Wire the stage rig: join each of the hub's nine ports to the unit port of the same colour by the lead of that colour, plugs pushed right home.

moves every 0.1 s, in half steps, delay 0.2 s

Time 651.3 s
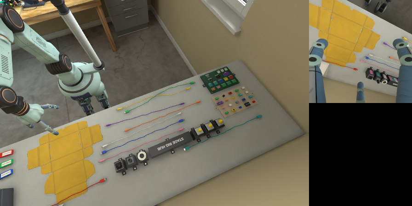C564 R359671310501600500596499526142t500418647i571541647m429541647e338594393

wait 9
R500498500499502498500t500501500i499500500m501500500
R495492503493512492500t500512500i490494500m510494500
R489488506490524485500
R484492504488530482500t500510499i491495499m509495499
R483500498490532482500t500507499i491495499m509495499
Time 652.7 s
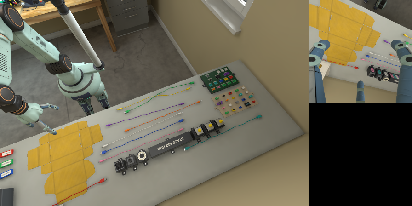C564 R358670310505600497598496520132t500426647i564537647m436537647e338594395

R483508493493534483500t500506500i490495500m510494500
R484512491493534483500t500505500i490494500m510494500
R485514490493532483500t500506500i489494500m511494500
R486514492495532482500t500507500i490494500m510494500
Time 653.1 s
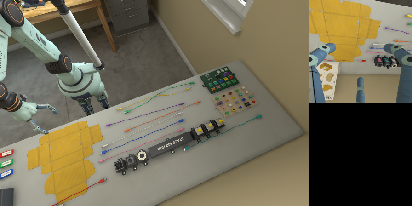C564 R355670309516598488599483496108t500436647i553531647m447530647e336593401

R486516492495534482500t500508500i490494499m510494499
R486516492496534484500t500509500i490494495m510494495
R489518492496534484500t500509500i490494491m510494491
R489518492496534484500t500509500i488493488m512493488
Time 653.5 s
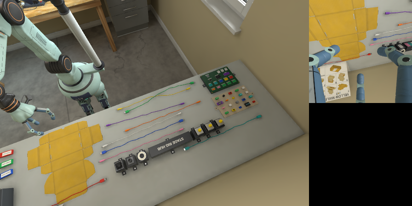C564 R352673306524595478592470473083t500444647i540523646m460523646e336592404

R488518491496534484500t500512495i490494491m510494491
R488516491496534484500t500512491i490494495m510495495
R488518491496534484500t500512488i492495498m508495498
R490518490498534483500t500512491i495497499m505497499
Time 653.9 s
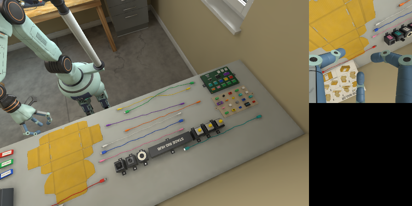C564 R350677304529590469577458452052t500459644i526515634m474515634e336592406

R491518491499534485500t500509495i496498500m504497500
R489520492499534485500t500506498
R490518490498532483500t500505499i498499500m502499500
R490518490499534485500t500504500
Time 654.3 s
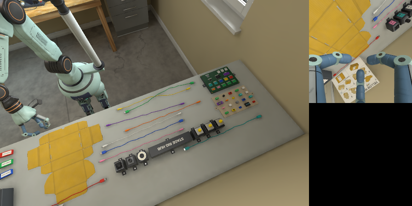C564 R347681302531586460557449435032t500472633i519511633m481511633e336592406

R490520490499534485500t500505500
R490520490497534486500t500504499i497498498m503498498
R488520491499536485500t500502500i500499500m501500500
R491520491499536485500i501500500m500501500
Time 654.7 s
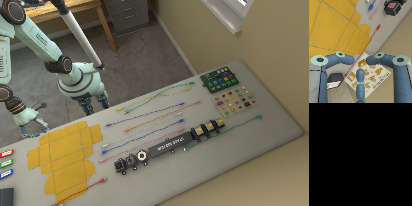C564 R345685299530582451532443424026t500478632i518510633m482510633e336592406

R490520490499534487500i501501501m499501501
R490520490499534487500
R492520489499534487500
R492522489499536487500
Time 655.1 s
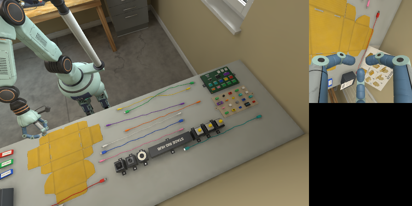C564 R343689297524579443504441420025t500479633i518510632m483510632e336592405

R491522487499536487500
R489520488499534487500
R490520490499536487500
R492522489500536488500
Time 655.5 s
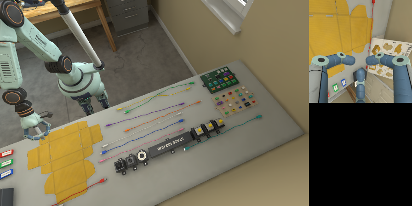C564 R340694294516577438477442422025t500479633i518510633m483510633e336593402

R491522487500536488500
R491522487500536488500
R489522488500536488500
R491522487501536490500
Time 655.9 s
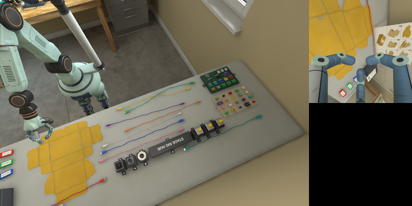C564 R337699291505576435448446434025t500479633i518510633m483510633e336594396

R491522487500536491500
R491520487500536491500
R491522487500536491500
R491522487501536493500
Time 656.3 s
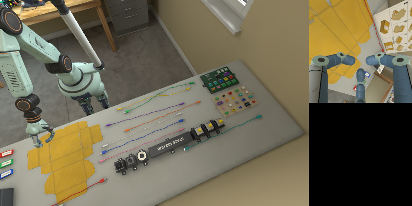C564 R335704288494576436430451448025t500479633i518510633m483510633e337595391

R491522487501538493500
R491522487499538494500
R491522487500536496500
R490520485500536496500
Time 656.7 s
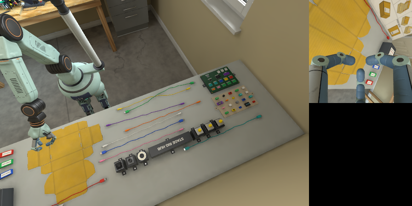C564 R333709285481577439415456470025t500479633i518510633m483510633e338597384

R491522487499538494500
R491522487497538495500
R492520486498538496500
R492520486498538496500
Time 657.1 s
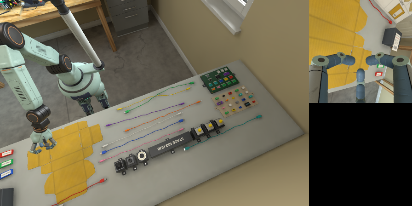C564 R330714283468578446409460496025t500479633i518510633m483510633e340600376

R491522487498536496500
R489522488498536496500
R491520487498538496500
R492520489496538497500
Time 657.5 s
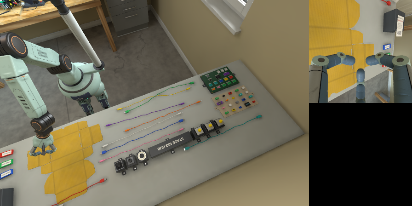C564 R328719280457579456410463522025t500479633i518510633m483510633e343605367

R492520489497536499500
R489520488497536499500
R489518488496538497500
R489518488496538497500
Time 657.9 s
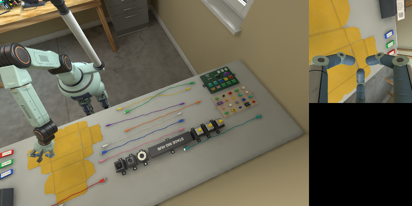C564 R325723278448579469419465547025t500479633i518510633m483510633e345611359

R490520490496538497500
R490520490496538497500
R490518490498536496500
R491518491498534496500
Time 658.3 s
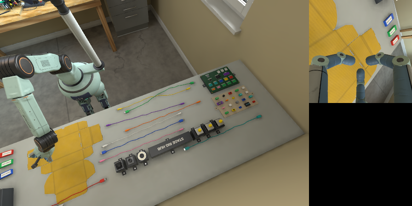C564 R323727276442580483435468569025t500479633i518510633m483510633e347618351

R494512497497522499500
hold
hold
R500498500
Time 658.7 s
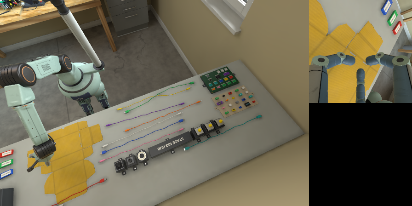C564 R321731275441581494450470582025t500479633i518510633m483510633e346624345

hold
hold
B500501500
B501504501
B502508502
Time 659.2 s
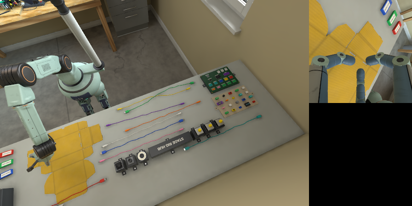C564 R321730275441581493450470581025t500479633i518510633m483510633e346624345

B504513503
B505517504
B506521505
B506524506
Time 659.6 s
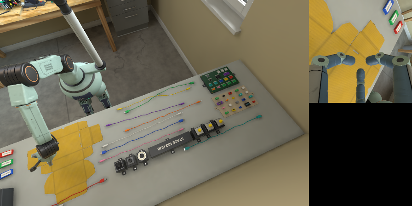C564 R326730275441581493449470581025t500479633i518510633m483510633e350624345

B507527507
B508530508
B509533508
B510535508
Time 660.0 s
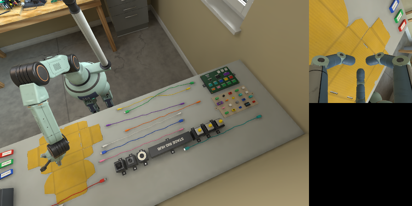C564 R340730275442581492448470580025t500479633i518510633m483510633e362624345

B510536509
B510537509
B510538509
B510538510
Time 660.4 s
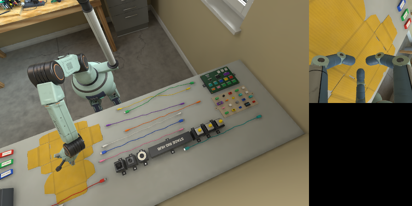C564 R360730275442581490446470579025t500479633i518510633m483510633e379624346

B510537510
B510536509
B509535508
B509533508
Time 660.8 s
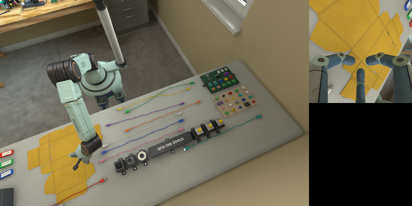C564 R381730276442581489444470577025t500479633i518510633m483510633e398624347

B508530507
B507527507
B507524506
B506520505
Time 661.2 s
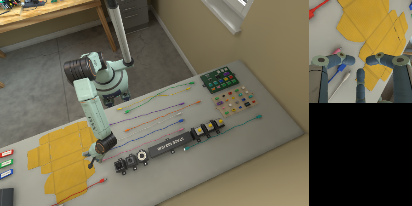C564 R399730277442581487442470576025t500479633i518510633m483510633e414624349

B505516504
B503512503
B502508502
B501504501
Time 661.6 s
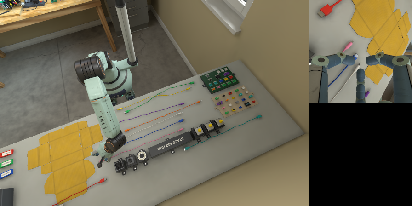C564 R409730278442581486441470575025t500479633i518510633m483510633e425624350

hold
hold
hold
hold
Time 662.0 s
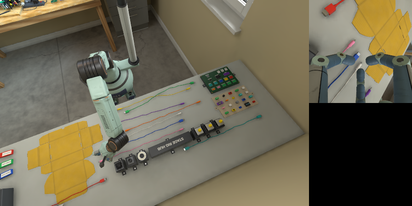C564 R411730278442581486441470575025t500479633i518510633m483510633e428624351

R495528491
R489556481
R488568474
R488566479
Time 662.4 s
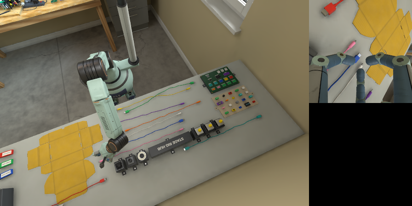C564 R410734277442581486441470575025t500479633i518510633m483510633e427626349

R489560483499498498500
R490552485
R490542490
R492534493
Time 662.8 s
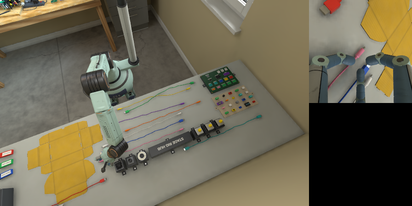C564 R407749272443581486440471575025t500479633i518510633m483510633e428638340

R496518497
hold
hold
R497506504t500504501i496497500m504497500
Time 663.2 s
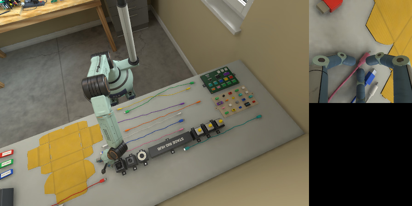C564 R406753271443581485440471575024t500480632i518510633m483510633e427640339

R497508506
Rt500504501i496497500m504497500
R497508504t500504500i495498500m504497500
R497510504t500504500i495498500m504497500
Rt500504500i495498500m504497500
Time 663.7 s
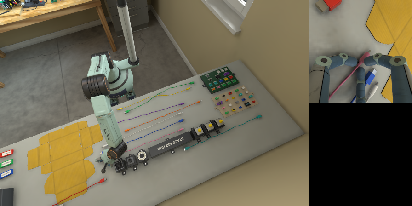C564 R406753271444581485440472575016t500484632i514508633m487508633e427640339

Rt500504500i500500499m504497500
Rt500504501i500499500m499500500
Rt500504501m499500500
Rt500501499i496498498m503497498
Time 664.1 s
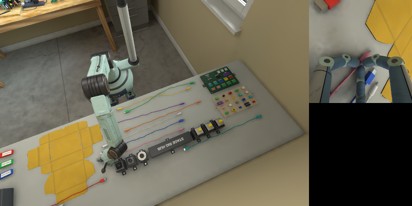C564 R406754272443581485440472575007t500489632i511507633m491506633e427640339

Rt500502497i494496497m506495497
R498504501t500503497
R498496501i494496497m506495496
R498484501t500504497m506495495
